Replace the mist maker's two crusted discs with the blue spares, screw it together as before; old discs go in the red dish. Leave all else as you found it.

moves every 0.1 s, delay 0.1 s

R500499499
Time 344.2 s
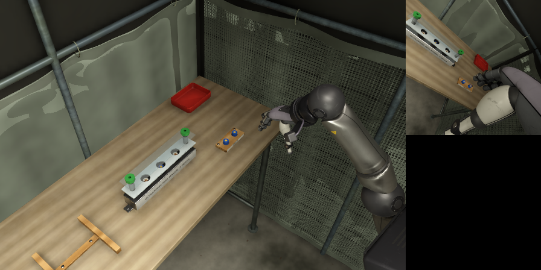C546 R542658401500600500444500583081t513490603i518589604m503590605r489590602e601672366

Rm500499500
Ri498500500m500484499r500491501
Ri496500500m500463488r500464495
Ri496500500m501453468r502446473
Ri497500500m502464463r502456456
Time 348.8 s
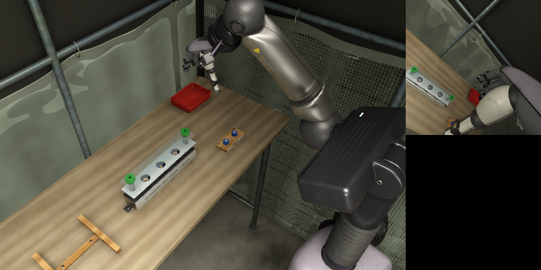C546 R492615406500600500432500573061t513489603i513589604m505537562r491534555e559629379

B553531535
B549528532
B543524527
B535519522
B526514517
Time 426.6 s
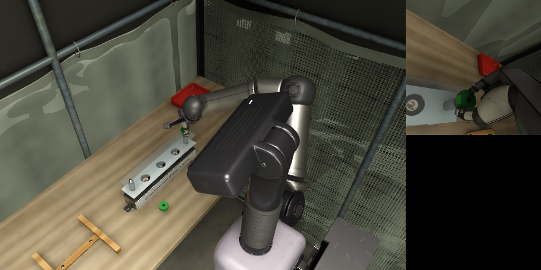C546 R483712465500600499466501594014t513520605i513557606m506537555r492534550e557640423

R500498498501433501500i503481494m500501498r500501498e549575530
R500499499501434501500e533582531
R501499500500435501500
R502499500500434500500
R501499500500433500500t503516495r500501499
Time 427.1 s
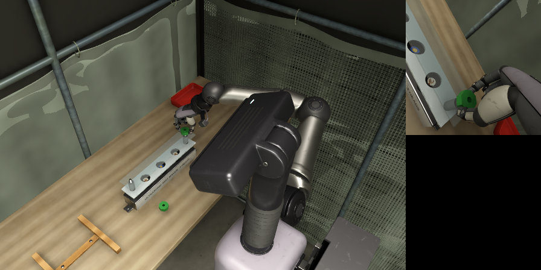C546 R483712465501600500404501527014t511521604i514558606m506538553r492535548e575666433

R501499499500431501500
R501498499500430502500
R501498499500430502500
R500498499500430501500e437498510
R500498499500430500500
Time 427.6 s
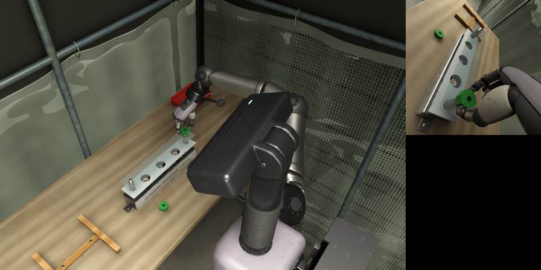C546 R483712465500600501423500437014t513522604i514558606m506538553r492536547e561667438

R500499499500432500500
R500498498499448500500
R501498498499469499500
R501498499500487499500
hold
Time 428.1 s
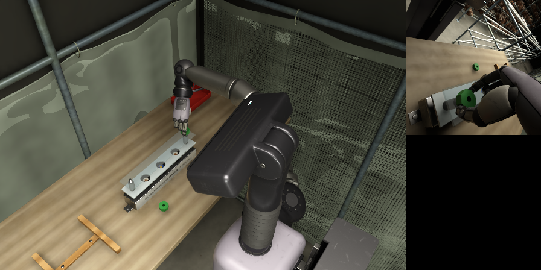C546 R483712465499600499486499401014t513521604i514558606m506538553r492536547e539667440

hold
hold
R501499499500501500500t501510498i500488497
R501499499500506500500t500502500i500498500
R501498499501524500500t500499500i500501500
R501499499501544499500t500498500i501503500
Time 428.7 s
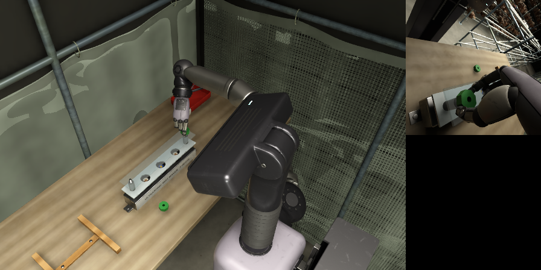C546 R483712465499600499486499401015t512520604i513558606m506538553r492536547e538667440

R501499499500559499500t501496500i501503500
R501499498499566500500t500494500i500506500m500500501r500499501e565503496
R499499498499568501500t500493500i499507499m500499505r500499504
R499499498500569501500t500495500i498506499m500500505
R498498498500569501500i499502499m500500505r500499505
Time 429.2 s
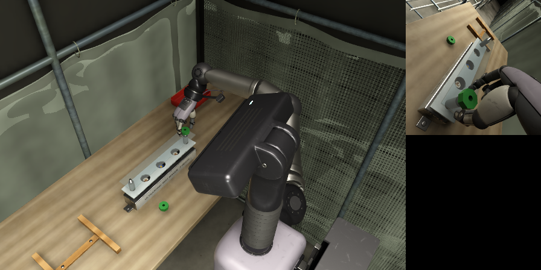C546 R484712466501600501422501438025t512515604i514566606m506537554r492535548e559667439

R498498497500568502500i499499500m500500505r500499505e541508488
R497498497499566502500i500498500
R498498498499565502500e518500492
R498498499500564502500m500500501r500500501e506499497
R498498499501565502500e494492500
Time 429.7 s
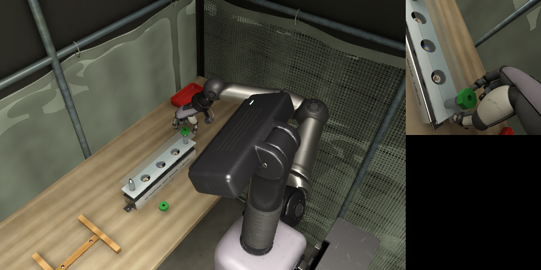C546 R484712465501600500404501528028t513512604i513567605m506537561r492534555e575668434

R499498500501567501500
R499498501501568501500
R499498500501569501500e453455495
R498498500501569501500
R499499500501569501500
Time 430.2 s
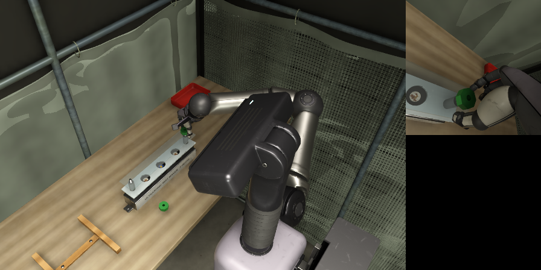C546 R484712465501600499466501594028t513512604i513567605m506537562r492534555e566658433

R499499499501569500500e436476492
R499499499501569500500
R499499498501568500500
R498499498501553500500e455501496
R499499498501532500500
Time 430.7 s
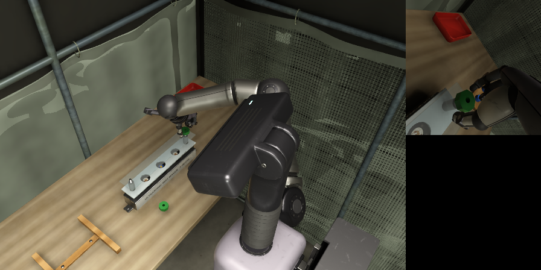C546 R483712466499600499559501581028t513512604i513567605m506537562r492534555e541648430

hold
R501499499500504500500
R500499498
hold
Rt500506500i500494500
